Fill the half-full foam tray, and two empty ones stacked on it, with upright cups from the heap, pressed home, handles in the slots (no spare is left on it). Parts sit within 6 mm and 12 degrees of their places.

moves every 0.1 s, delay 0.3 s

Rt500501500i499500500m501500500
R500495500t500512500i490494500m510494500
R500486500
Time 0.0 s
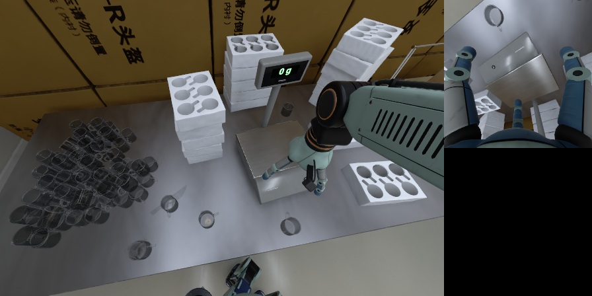C558 R552609297500600501434500575142t500418647i571541647m429541647e547509218 E548558

R500478500t500511499i491495499m509495499
R500472500t500507499i491495499m509495499
R500471500t500506500i490495500m510495500
R500473500t500505500i490494500m510494500
R500476501t500506500i489494500m511494500
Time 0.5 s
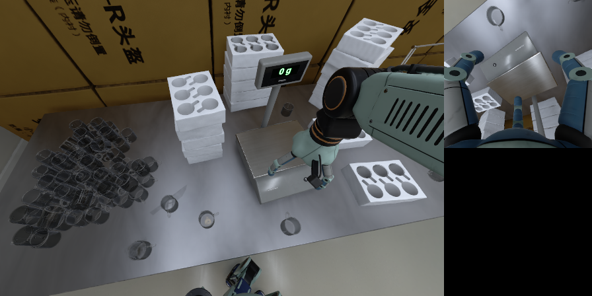C558 R552602297500600501434499575122t500431647i560534647m440534647e547508216 E548558

R500480501t500507500i490494500m510494500
R500488500t500508500i490494500m510494500
Rt500508500i490494500m510494500
Rt500508500i491495500m509495500
Rt500509500i496497500m504497500
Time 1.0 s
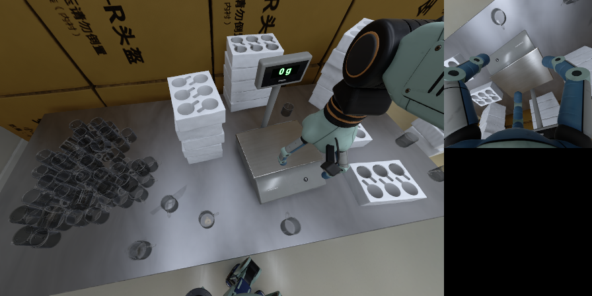C558 R552589297500600501433499575092t500441646i545526647m455526647e546507212 E548558

Rt500510500i497498500m504498500
Rt500504500m501499500
Rt500508499i486492497m513492497
Rt500505500i499499500m501499500 B501500504
B502501511
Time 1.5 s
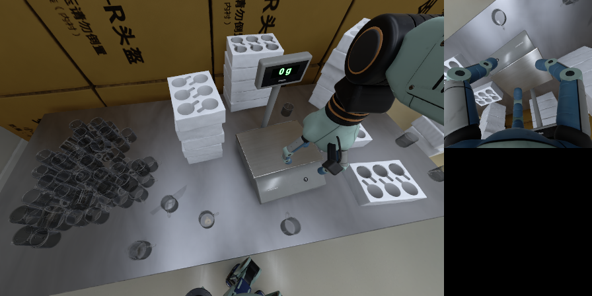C558 R552588297500600501433499575069t500454647i536521647m465520647e546507212 E548558

B504503521
Rt500501500 B506504531
Ri501501500m499501500 B507505540
B508506548
B510507556
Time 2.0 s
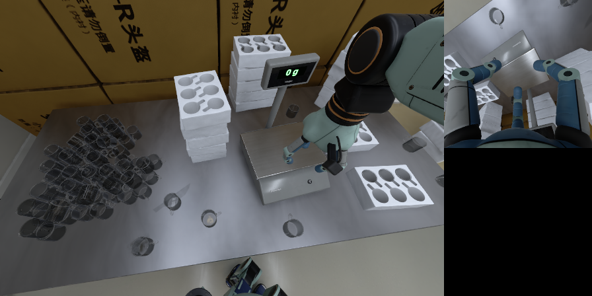C558 R552588297500600501433499575062t500460646i534519647m467519647e546507212 E548558

B511508562
B512509569
B512510572
B513510577
B514510579
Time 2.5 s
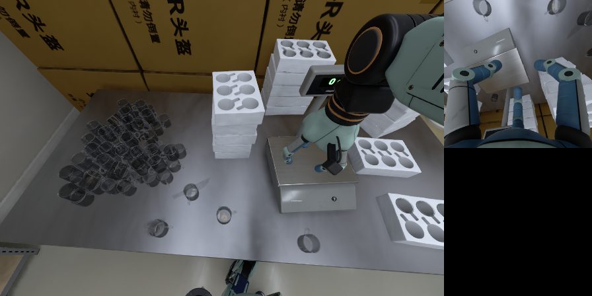C558 R552588297500600501433500575063t500460646i534520647m466520647e546507211 E548558

B514511580
B514511581
B514510578
B513510576
B512510573
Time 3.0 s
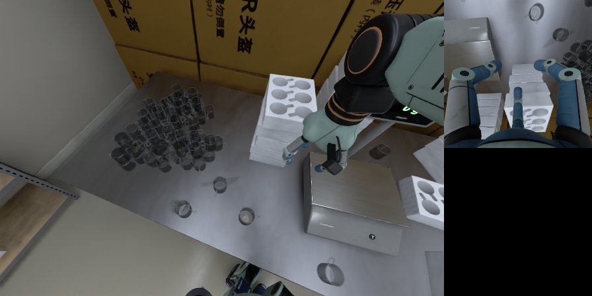C558 R552588297500600501433500575063t500460646i534520647m466520647e546507211 E548558

B512509569
B511508562
B510507555
B509506549
B507505542
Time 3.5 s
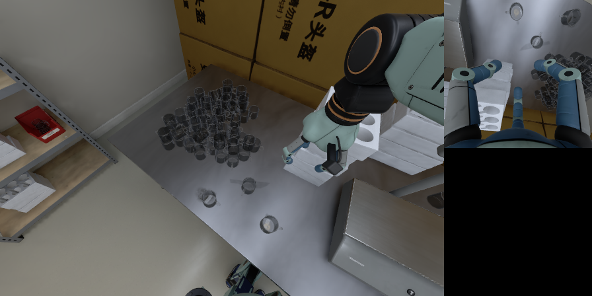C558 R552588297500600500434500575063t500460646i534520647m466520647e546507211 E548558

B505504531
B504503521
B502502512
hold
hold
